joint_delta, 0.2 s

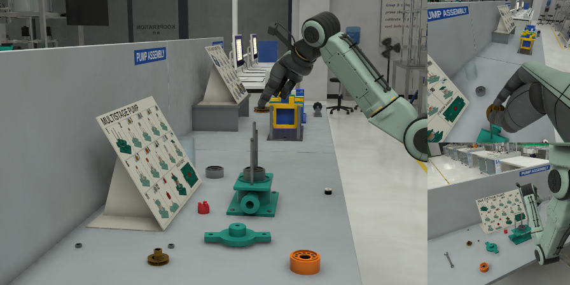R joints 15 10 130 -28 -98 70, 568 -210 269, 54 1 -84, 3 -100 1, 3, tips 19 39 149, 22 69 150, 8 54 75, -13 51 68. Torso joints 746. Base. Camera 432 1219 448, 18 -96 -20, -98 -18 -1

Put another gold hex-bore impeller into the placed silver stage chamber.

R413493535402418564497t501509498i501493498m500500500r500500500 B500500500
